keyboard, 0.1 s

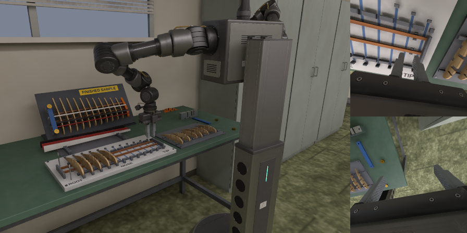R 415 244 1856, 0 100 0, 78 0 63, 110. L -125 482 1243, 0 100 -1, 77 0 64, 21. Base. Camera 1383, 0 29 96, 100 0 0

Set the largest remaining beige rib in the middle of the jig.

L> d19 f1 w15
